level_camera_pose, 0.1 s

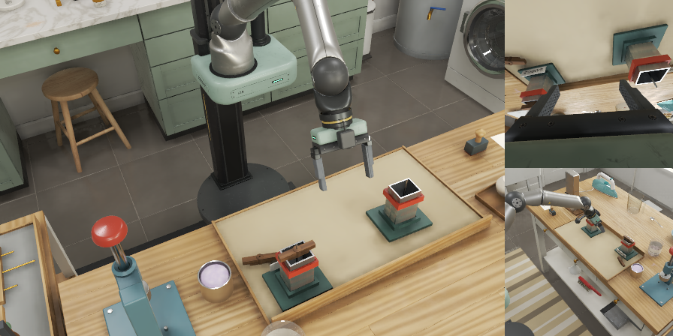R 158 736 743, 15 88 -45, 95 0 30, 100. Base. Camera 898, -4 68 73, 100 6 0
R540684436515588455595500530100 B500500500

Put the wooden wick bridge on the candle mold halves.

R526688432513588455597500526100
